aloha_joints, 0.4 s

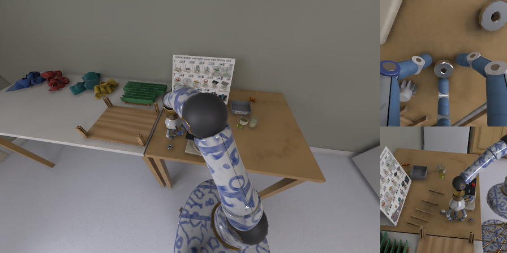R joints -48 33 -14 95 10 53 -60, 449 296 15, 0 0 -100, 0 100 0, 42, tips 0 -28 146, 25 15 146, -26 14 146. Torso joints 405. Base. Camera 16 160 624, 63 7 -77, 11 -99 0
[-0.835, 0.568, -0.253, 1.662, 0.173, 0.934, -1.053, 0.30, 0.000, -0.028, 0.146, 0.025, 0.015, 0.146, -0.026, 0.014, 0.146, 0.405, 0.000, 0.000, 0.000]

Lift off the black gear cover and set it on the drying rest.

[-0.847, 0.516, -0.268, 1.628, 0.156, 1.014, -0.999, 0.31, 0.000, -0.029, 0.146, 0.027, 0.016, 0.146, -0.026, 0.014, 0.146, 0.405, 0.000, 0.000, 0.000]
